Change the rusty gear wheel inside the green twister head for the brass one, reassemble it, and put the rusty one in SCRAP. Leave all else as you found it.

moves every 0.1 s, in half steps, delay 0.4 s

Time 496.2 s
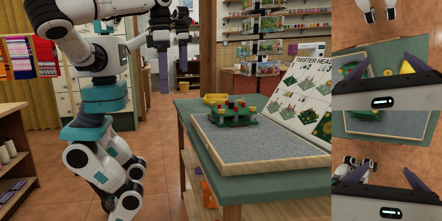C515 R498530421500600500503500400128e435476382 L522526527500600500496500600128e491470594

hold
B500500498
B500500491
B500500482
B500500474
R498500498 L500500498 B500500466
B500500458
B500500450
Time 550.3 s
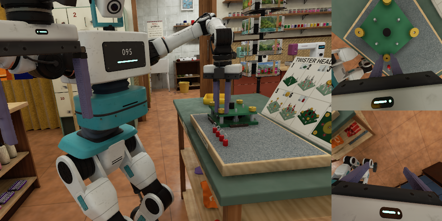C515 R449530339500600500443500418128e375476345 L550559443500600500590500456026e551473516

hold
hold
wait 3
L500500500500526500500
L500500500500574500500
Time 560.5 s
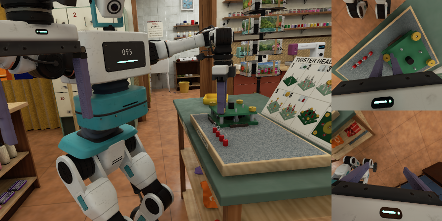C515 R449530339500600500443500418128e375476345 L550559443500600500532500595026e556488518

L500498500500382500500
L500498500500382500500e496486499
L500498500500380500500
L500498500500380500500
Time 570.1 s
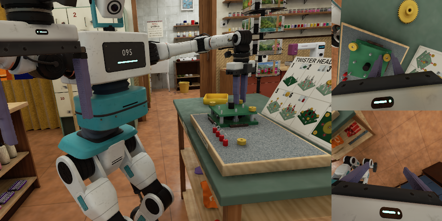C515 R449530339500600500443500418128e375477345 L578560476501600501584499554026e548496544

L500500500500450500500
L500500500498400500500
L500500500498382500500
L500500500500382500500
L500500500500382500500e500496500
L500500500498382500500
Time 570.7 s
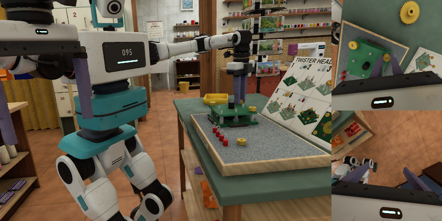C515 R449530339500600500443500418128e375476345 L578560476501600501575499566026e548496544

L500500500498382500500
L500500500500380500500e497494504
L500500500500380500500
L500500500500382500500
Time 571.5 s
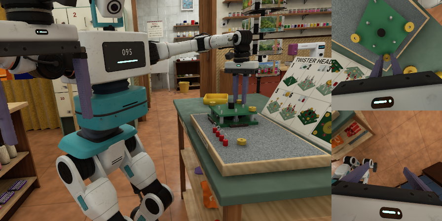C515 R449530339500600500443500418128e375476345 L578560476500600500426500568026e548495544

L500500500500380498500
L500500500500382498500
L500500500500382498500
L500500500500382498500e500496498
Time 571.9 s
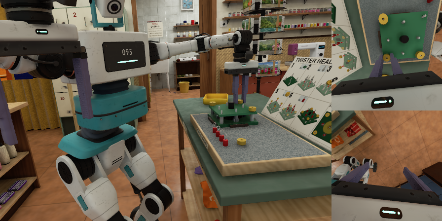C515 R449530339500600500443500418128e375476345 L578560476500600500403500474026e548495544

L500500500500382500500
L500500500500380500500
L500500500500380500500
L500500500500382500500e501490496
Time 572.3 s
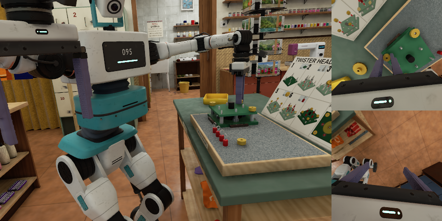C515 R449530339500600500443500418128e375476345 L578560476500600500460500408026e548495544

L500500500500382500500
L500500500500380500500
L500500500500380500500
L500500500500390500500
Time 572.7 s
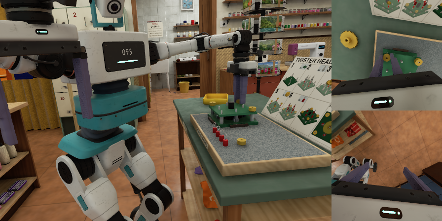C515 R449530339500600500443500418128e375476345 L578560476500600500547500412026e548494545

L500500500500432500500
L500500500500476500500
hold
hold
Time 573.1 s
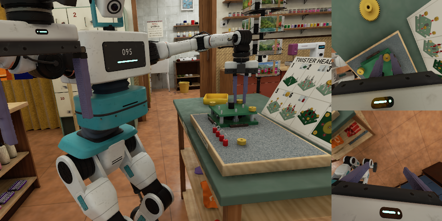C515 R449530339500600500443500418128e375476345 L578560476500600500598500482026e548493545

L500500500500500500516
hold
hold
hold
L500500500500508500500
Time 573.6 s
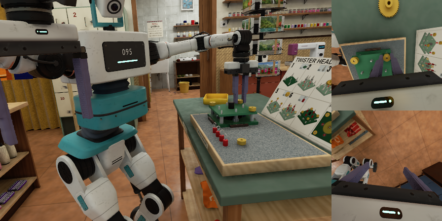C515 R449530339500600500443500418128e375476345 L578560476500600500599500513026e548494545

L500500500500550500500
L500500500500594500500e500496498
L500500500500614500500
L500500500500618500500
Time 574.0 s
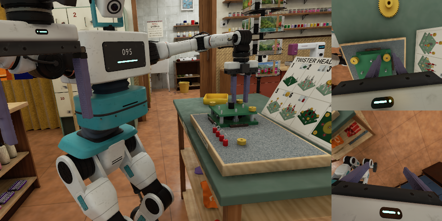C515 R449530339500600500443500418128e375476345 L578560476500600500599500512042e548494545

L500500500500620500500
L500500500500620500500
L500500500500618500500e500496498
L500500502500618500500
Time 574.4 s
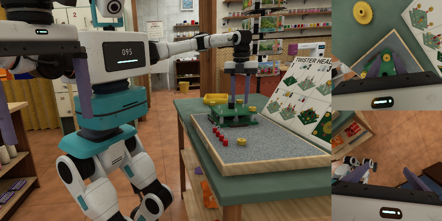C515 R449530339500600500443500418128e375476345 L578559475500600500584500446042e548493545

L502498500500618500500
L500500500500618500500
L500500500500620500500
L500502500500620500500e500500500
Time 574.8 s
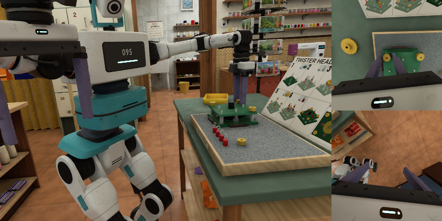C515 R449530339500600500443500418128e375476345 L578560476500600500509500400042e548494544

L500500500500618500500
L500500500500618500500
L500500500500618500500
L500500500500618500500e500496498
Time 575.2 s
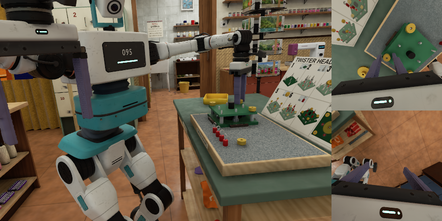C515 R449530339500600500443500418128e375476345 L578560476500600500428500431042e548495544

L500500500500618502500
L500500500500620502500
L500500500500620500500
L500500500500618500500
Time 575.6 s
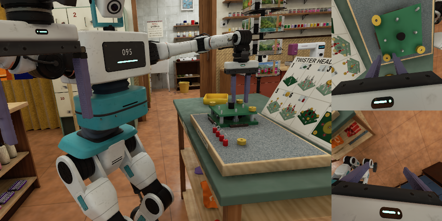C515 R449530339500600500443500418128e375476345 L578560476501600500401500513042e548495544

L500500500500618500500e500494498
L500500500500610500460
L500500500500568500460
L500502502500524500460
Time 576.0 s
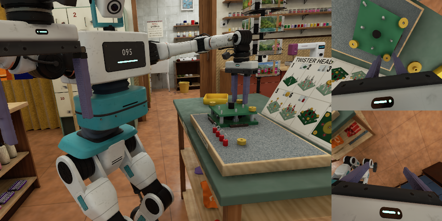C515 R449530339500600500443500418128e375476345 L578560476500600500449500586042e548496544

L500500500
L500500500500500500462
L500500500
L500500500502492500500
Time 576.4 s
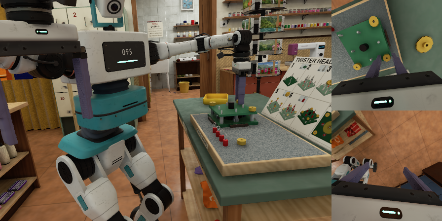C515 R449530339500600500443500418128e375476345 L578560476500600500510500599042e548495545

L500500500500450500500
L500500500500404500500
L500500500500386500500
L500500500500382500500
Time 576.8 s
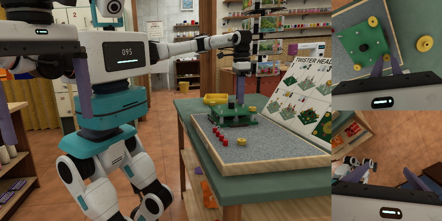C515 R449530339500600500443500418128e375476345 L578560476500600500510500599025e548495545

L500500500500382500500e500494498
L500500500500382500500
L500500500500380500500
L500500500500380500500
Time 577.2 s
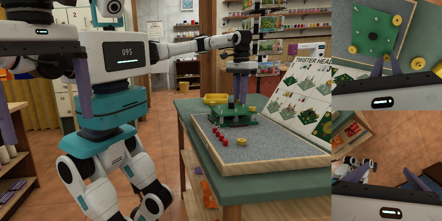C515 R449530339500600500443500418128e375476345 L578560476500600500444500583025e548496545

L500500500500382500500e500494498
L500500500500382500500
L500500500500380500500
L500500500500380500500
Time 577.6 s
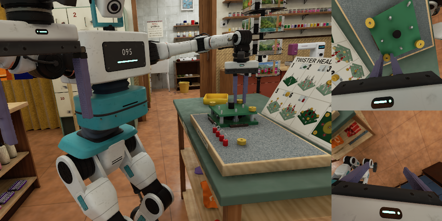C515 R449530339500600500443500418128e375476345 L578560476500600500400500507025e548495545

L500500500500382500500e500494498
L500500500500382500500
L500500500500380500500
L500500500500380500500
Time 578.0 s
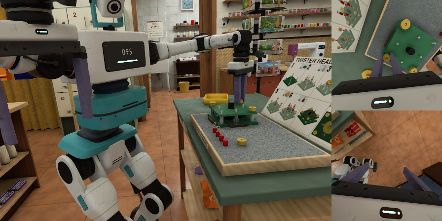C515 R449530339500600500443500418128e375476345 L578560476500600500424500435025e548495545

L500500500500382500500e501492496
L500500500500382500500
L500500500500382500500
L500500500500380500500
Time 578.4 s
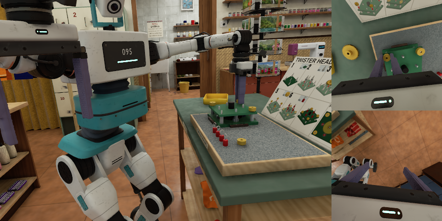C515 R449530339500600500443500418128e375476345 L578559476500600500515500401025e548494545

L500500500500380500500
L500500500500390500500
L500500500500432500500e500494498
L500500500500476500500
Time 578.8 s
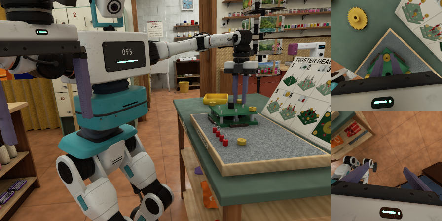C515 R449530339500600500443500418128e375476345 L578559476500600500587500450025e548493545

hold
hold
L500500500500500500517
hold
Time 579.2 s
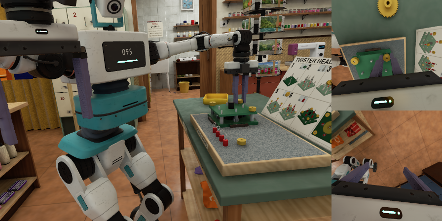C515 R449530339500600500443500418128e375476345 L578559476500600500599500512025e548493544

hold
hold
L500500500500508500500
L500500500500550500500
L500500500500594500500
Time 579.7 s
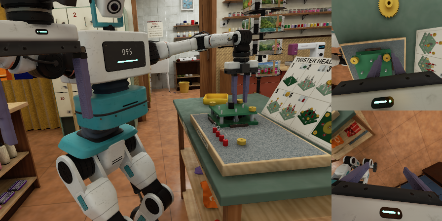C515 R449530339500600500443500418128e375476345 L578559476500600500599500513042e548493544

L500500500500614500500
L500500500500618500500e500496498
L500498500500620500500
L500498500500620500500
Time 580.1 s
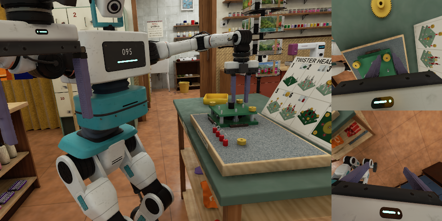C515 R449530339500600500443500418128e375476345 L578559476500600500600500497042e548493544

L500502500500618500500
L502502500500618500500
L500500500500618500500
L500500500500618500500e497496504
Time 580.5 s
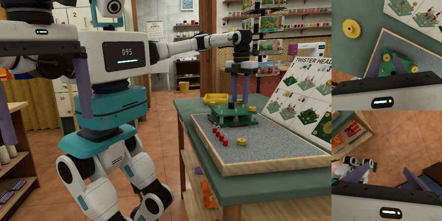C515 R449530339500600500443500418128e375476345 L578559475500600500552500414042e548493544

L500500500500620500500
L500498500500620500500
L500500500500618500500
L500500502500618500500
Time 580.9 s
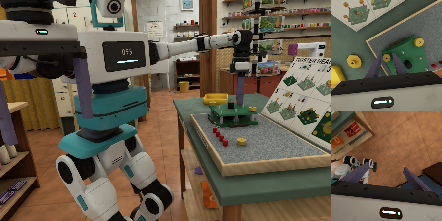C515 R449530339500600500443500418128e375476345 L578560476500600500465500406042e548495544

L500500500500618500500e500498500
L500500500500618502500
L500500500500620502500
L500500500500620500500
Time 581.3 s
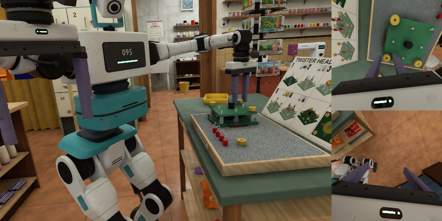C515 R449530339500600500443500418128e375476345 L578559476500600500405501469042e548495544

L500500500500618500500
L500500500500618500500e500496498
L500500500500618500500
L500500500500610500460
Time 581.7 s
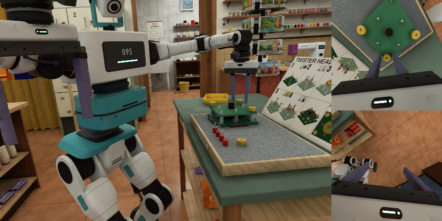C515 R449530339500600500443500418128e375476345 L578559476500600500411500546042e548495544

L500502500500568500460
L500500500500524500460
hold
L500500500500500500460
